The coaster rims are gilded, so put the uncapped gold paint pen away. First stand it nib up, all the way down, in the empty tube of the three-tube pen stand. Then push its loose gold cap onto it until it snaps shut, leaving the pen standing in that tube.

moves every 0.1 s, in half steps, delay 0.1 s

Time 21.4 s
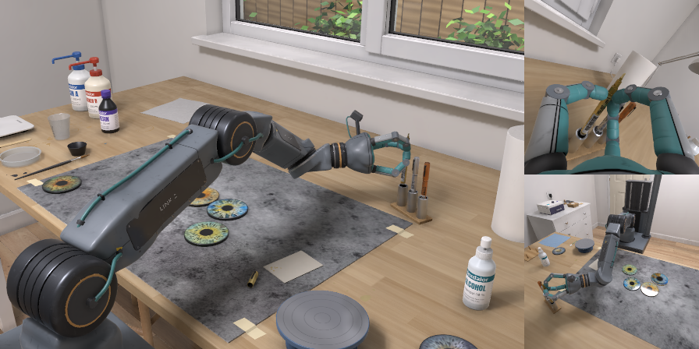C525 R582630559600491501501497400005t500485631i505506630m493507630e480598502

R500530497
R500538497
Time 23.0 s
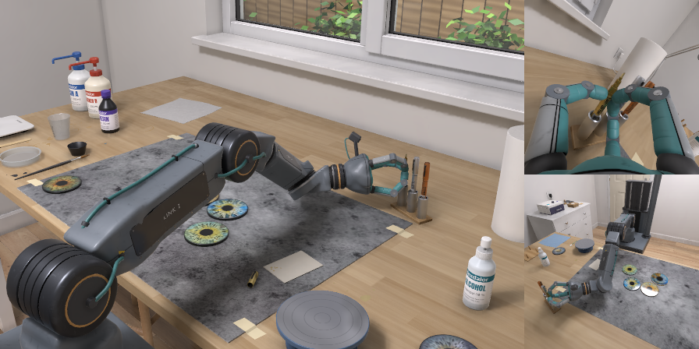C525 R582642558600490501501498400005t500485631i506506630m494507630e481607503

Rt500498500i502501500m498501500
Rt500496500i504502500m496502500
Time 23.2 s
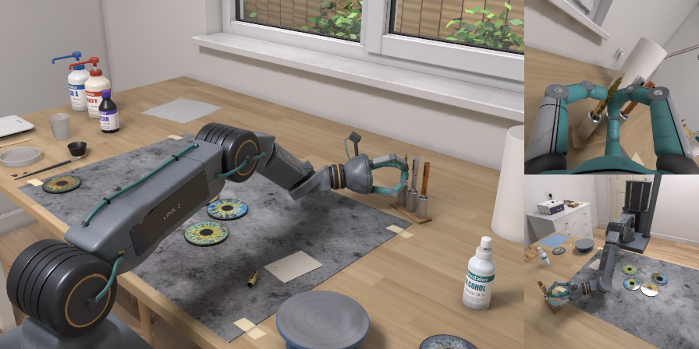C525 R582642558600490501501498400006t500485632i506506631m494507630e481607503

Rt500490501i511505500m490504500
Rt500491500i511505501m490504501
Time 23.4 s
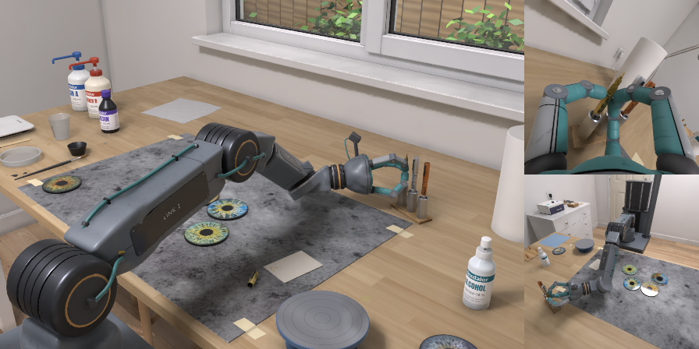C525 R582642558600490501501497400010t500483632i508507631m492508630e481607503

Rt500497500i509503502m491503502
Rt500501500i505501502
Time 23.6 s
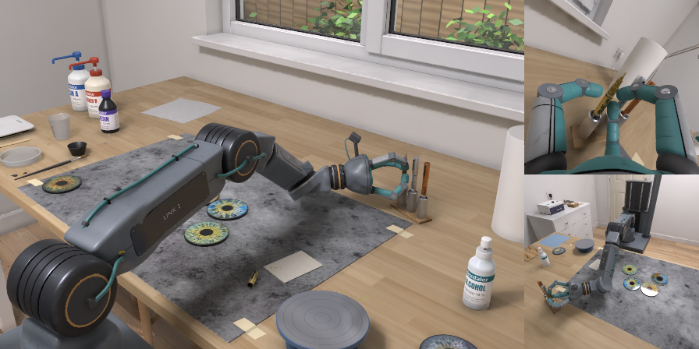C525 R582642558600490501501497400023t500476632i514510631m486510630e481607503

hold
hold
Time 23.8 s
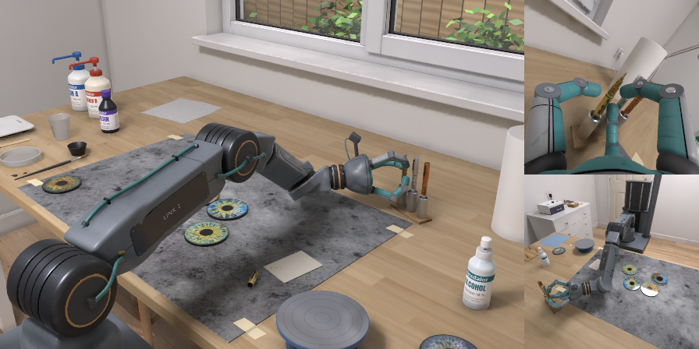C525 R582642558600490501501497400028t500476632i518511632m482512632e481607503

Ri501500500m499500501
hold
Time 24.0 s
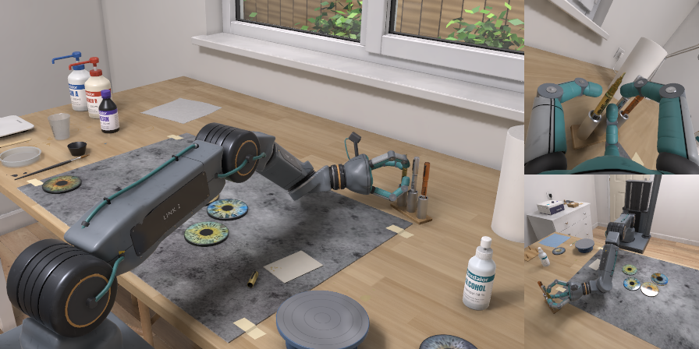C525 R582642559600490501501497400029t500477632i519511633m481512632e481607503

hold
hold
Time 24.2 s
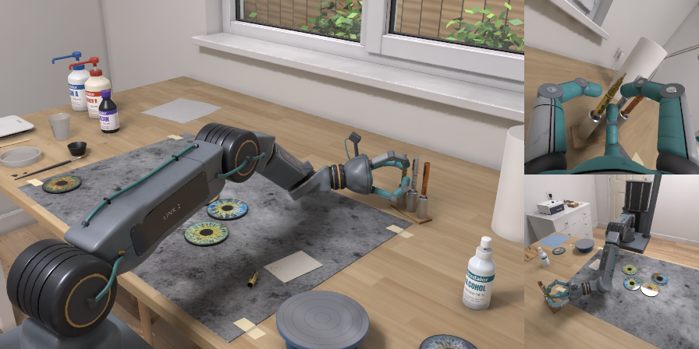C525 R582642559600490501501497400029t500477632i519511633m480512632e481607503

hold
hold
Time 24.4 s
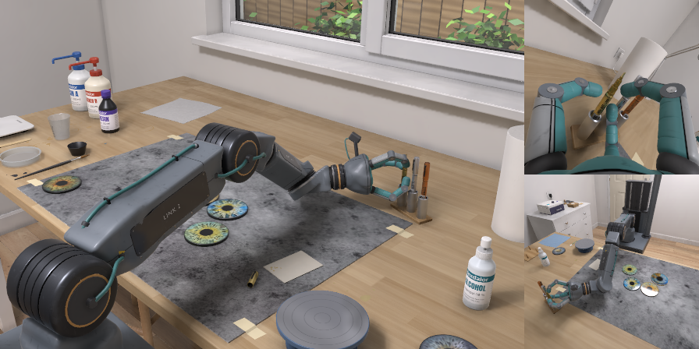C525 R582642559600490501501497400029t500477632i520511633m480512633e481607503

R489496497
R477496497
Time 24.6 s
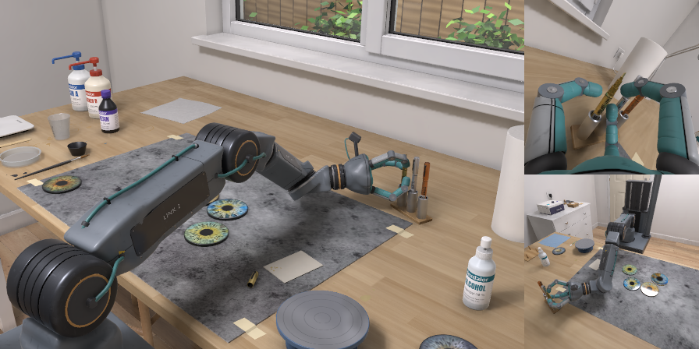C525 R582642558600490501501497400029t500477632i520511633m480512633e481607503

R458494494503502503500
R441492488508508506500
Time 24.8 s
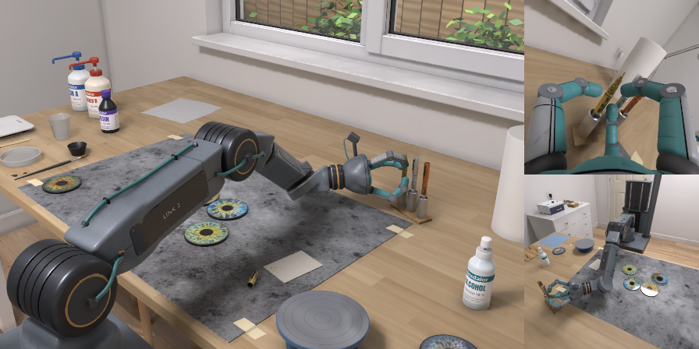C525 R581642558600490501501497400029t500477632i520511633m480512633e480606504

R421492473520518514500
R409494457529526522500
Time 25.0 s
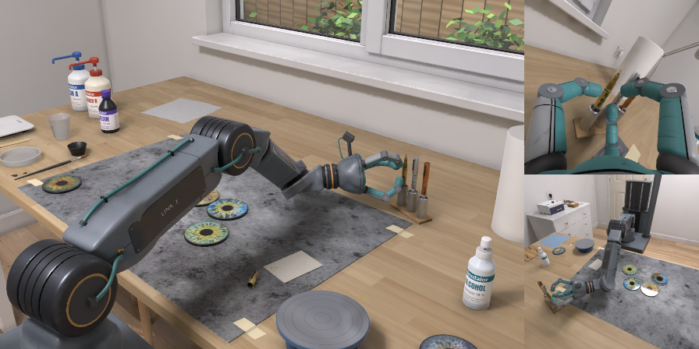C525 R577642558600491500500499400029t500477632i520511633m480512633e478603504

R401498440536534529500
R398500426542540532500
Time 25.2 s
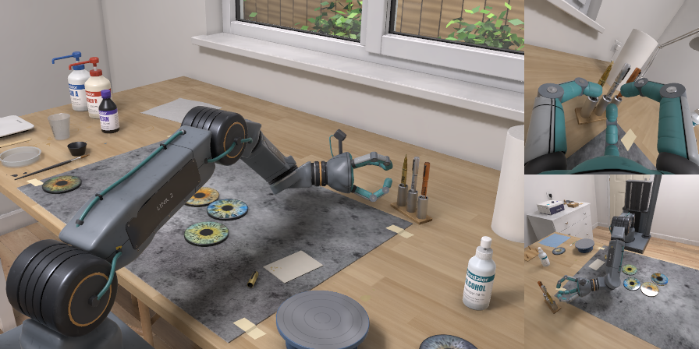C525 R570642555600497493493506400029t500477632i520511633m480512633e474597505

R402500419545544535500
R405500416546544536500
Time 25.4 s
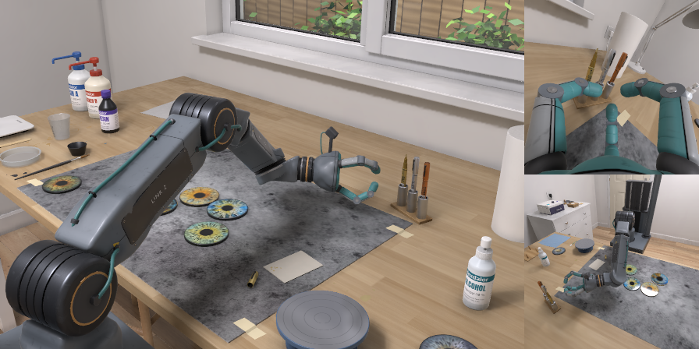C525 R562642549598506484483516403029t500477632i520511633m480512633e469590505

R408500416546546536500
R410500418547544538500
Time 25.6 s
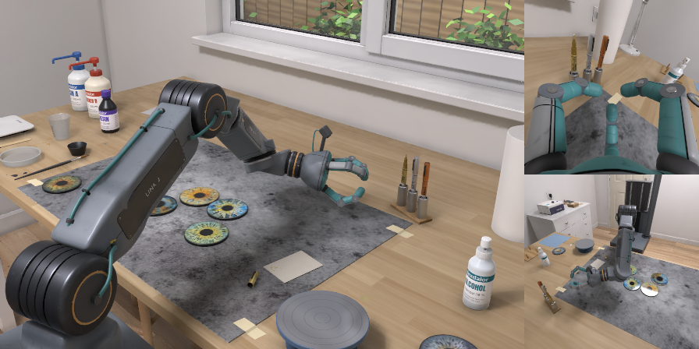C525 R554643542595518474470525408029t500477632i520511633m480512633e466583503

R414500419547546538500
R417500419547544538500
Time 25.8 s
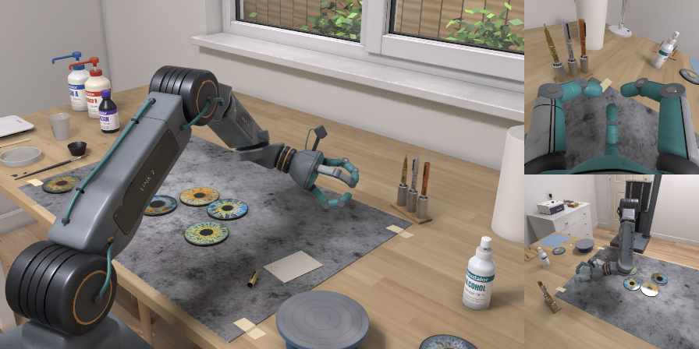C525 R547643536589531466456533416029t500477632i520511633m480512633e463576500

R418502421547544538500
R419502419547544538500
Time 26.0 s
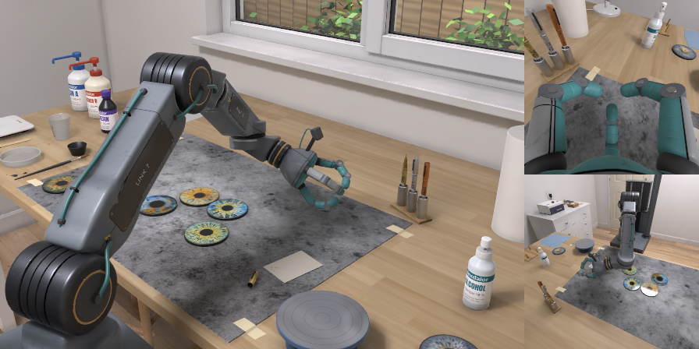C525 R539644529580545461443538427029t500477632i520511633m480512633e461569496

R419500419547546538500
R418500418546546536500
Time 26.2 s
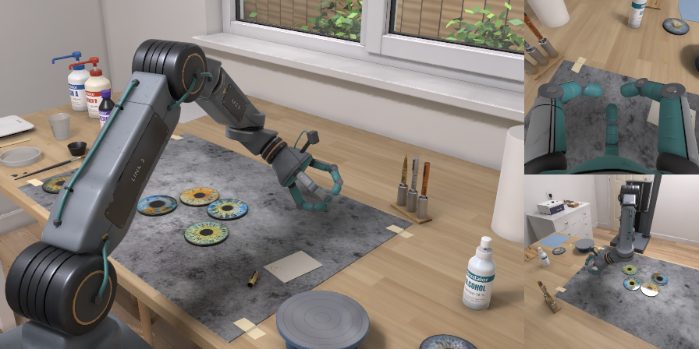C525 R533645523571558459431541440029t500477632i520511633m480512633e459563491

R417500419546544536500
R418502418549544536500
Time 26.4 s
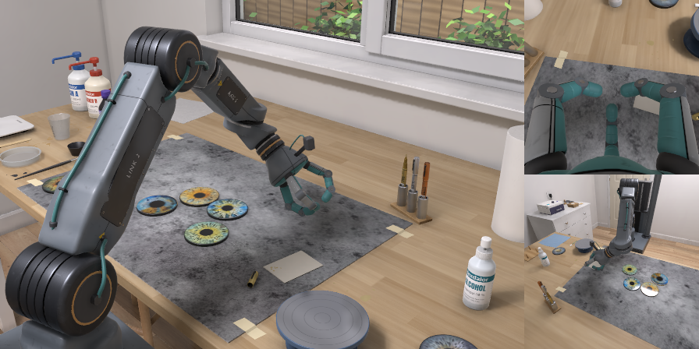C525 R526645516559569459421540454029t500477632i520511633m480512633e458556485

R417502416549544536500
R417502414549544536500
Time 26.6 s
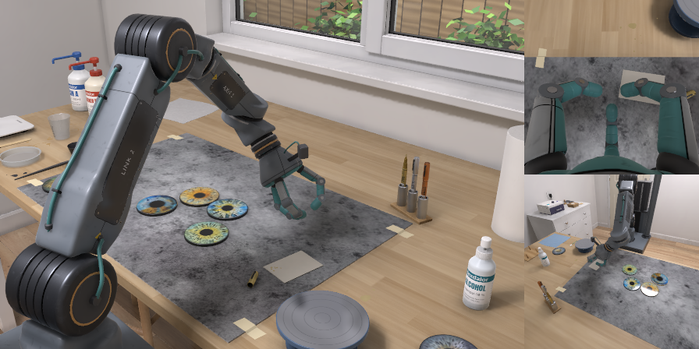C525 R519646510547580462412537469029t500477632i520511633m480512633e456550478

R412504412547544538500
R411506411546544536500
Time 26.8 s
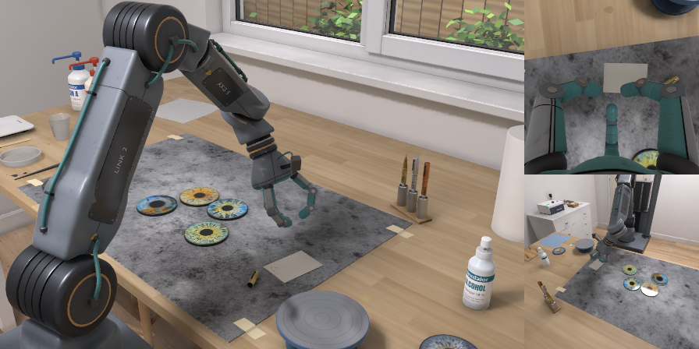C525 R511647503535588469406531485029t500477632i520511633m480512633e455544470

R414516414545542535500
R422526419542538532500
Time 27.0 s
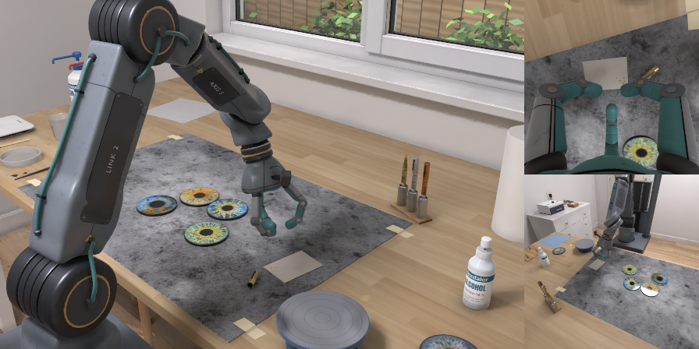C525 R504647496522595478403523500029t500477632i520511633m480512633e452539461

R439540437535532528500
R460550455526526522500
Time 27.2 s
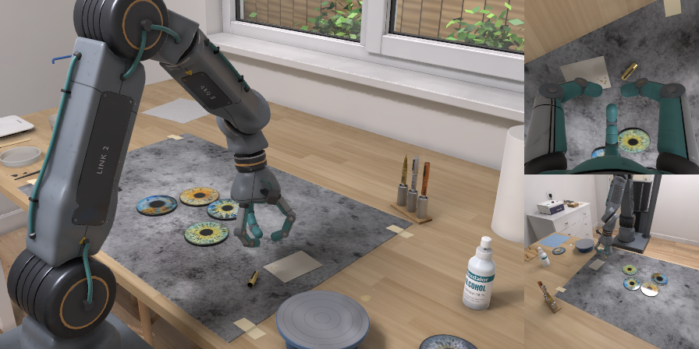C525 R496649489511599488402513513029t500477632i520511633m480512633e450536453

R479550476517518514500
R492544489511510509500
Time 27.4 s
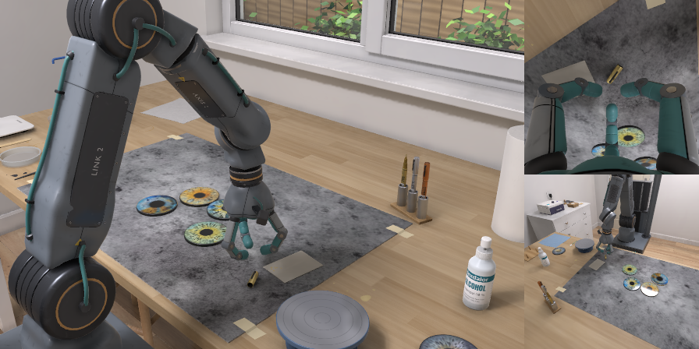C525 R492653485504600496402505522029t500477632i520511633m480512633e450535449

R497528494
R499514499
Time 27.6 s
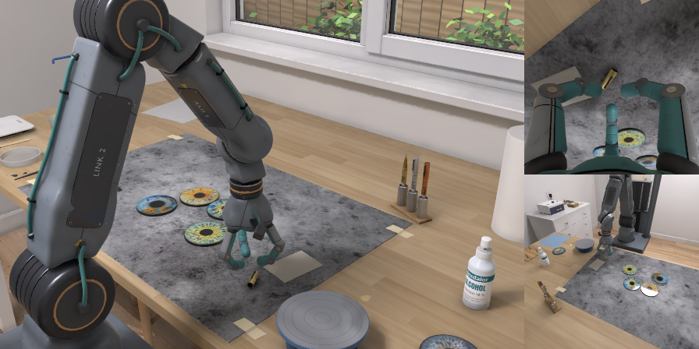C525 R491657484501600499403501526029t500477632i520511633m480512633e452536450

hold
hold
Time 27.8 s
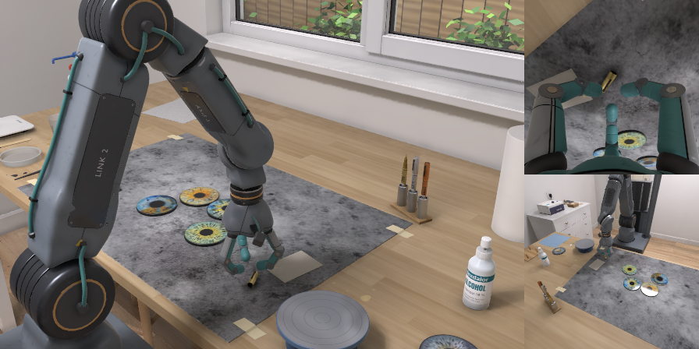C525 R491659484500600500403500526029t500477632i520511633m480512633e453536450

hold
hold
hold
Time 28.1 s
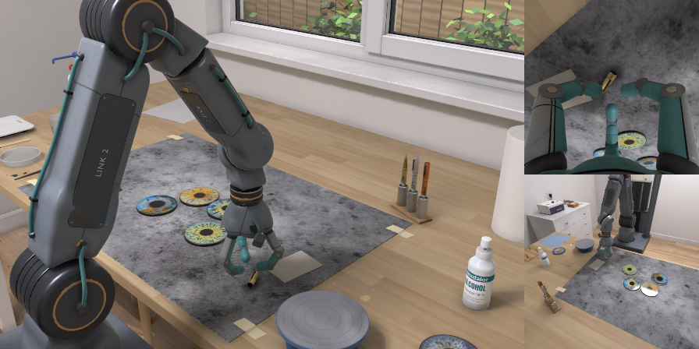C525 R491659484500600500403500526029t500477632i520511633m480512633e453536450

hold
R501500501
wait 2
R501500499
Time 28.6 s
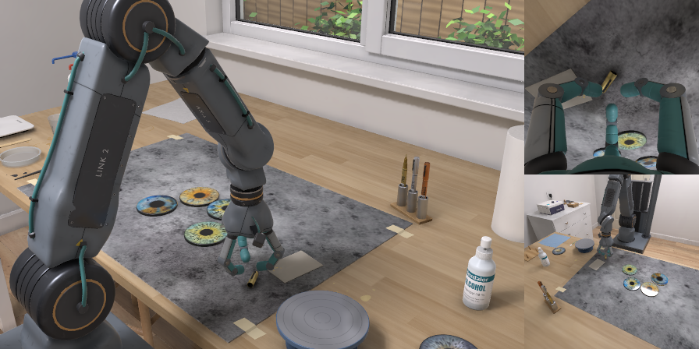C525 R491660484500600500403500526029t500477632i520511633m480512633e454536451

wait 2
R500512497
R501524496500502500500
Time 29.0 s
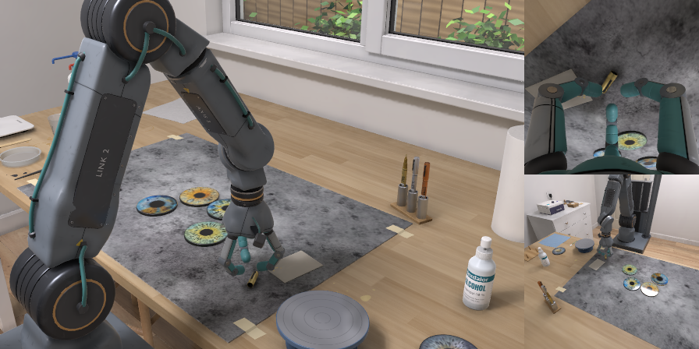C525 R491660484500600500403500526029t500477632i520511633m480512633e454536451

R501532496
R501532496
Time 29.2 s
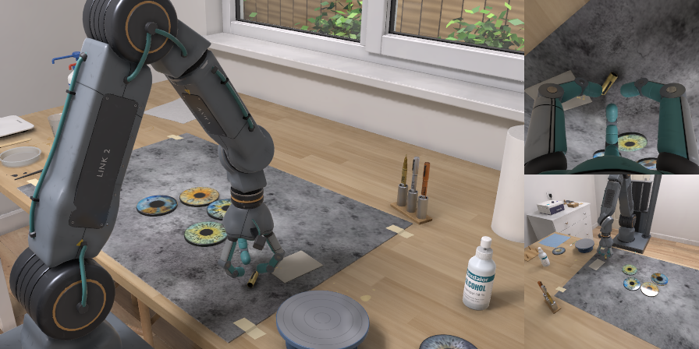C525 R491661484500600500404500526029t500477632i520511633m480512633e455537451

R500528497
R500522500
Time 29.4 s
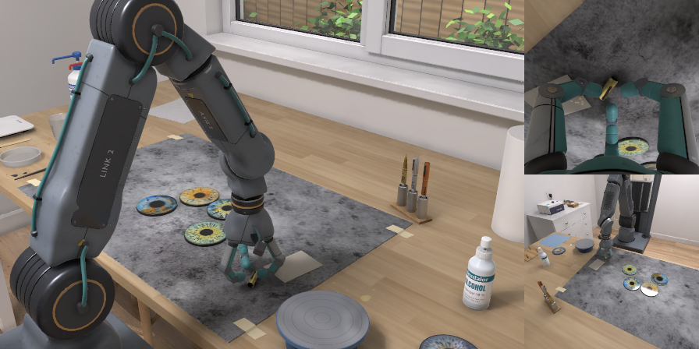C525 R491664484500600500404500527029t500477632i520511633m480512633e456538453

R500514500
hold
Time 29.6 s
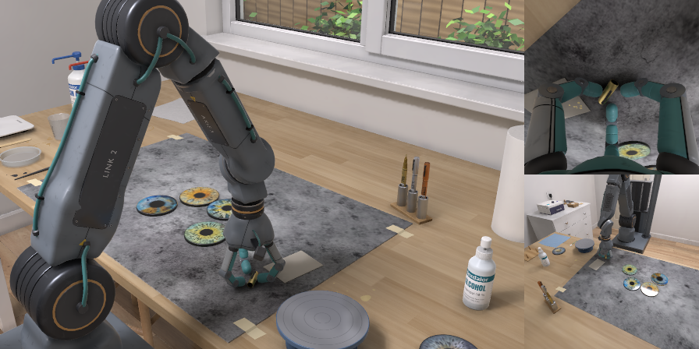C525 R491666484500600500404500527029t500477632i520511633m480512633e458539454

hold
hold
